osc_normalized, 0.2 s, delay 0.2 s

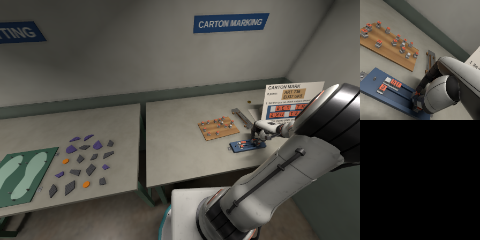R 454 -343 50, 1 -1 -100, 100 7 1, 0, tips 21 51 176, 23 80 178, 9 64 89, -15 61 79, -31 60 72. Base. Camera 20 151 729, 67 -3 -74, -5 -100 0

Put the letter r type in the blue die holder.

[0.003, 0.003, -0.010, 0.000, 0.000, 0.000, 1.00, 0.000, 0.000, 0.000, 0.000, 0.000, 0.000, 0.000, 0.000, 0.000, 0.000, 0.000, 0.000, 0.000, 0.000, 0.000, 0.000, 0.000, 0.000]
